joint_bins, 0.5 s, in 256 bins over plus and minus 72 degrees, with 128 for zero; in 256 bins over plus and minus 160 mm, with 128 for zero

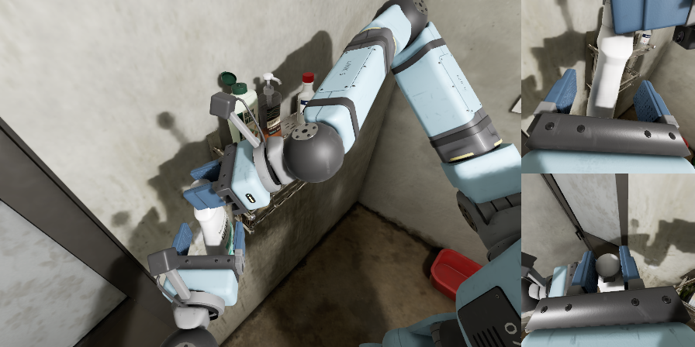R joints -32 138 54 120 57 -58 -90, 604 -220 1612, 94 1 -34, 1 -100 0, 33. L joints 96 12 -89 85 -4 17 -80, 601 -194 1525, 1 -100 0, -100 -1 0, 82. Torso joints 546. Camera 486 16 1867, 8 -72 -69, -100 -3 -8

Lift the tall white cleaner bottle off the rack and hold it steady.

128 128 128 128 128 128 128 1 128 122 128 123 127 128 128 223 128
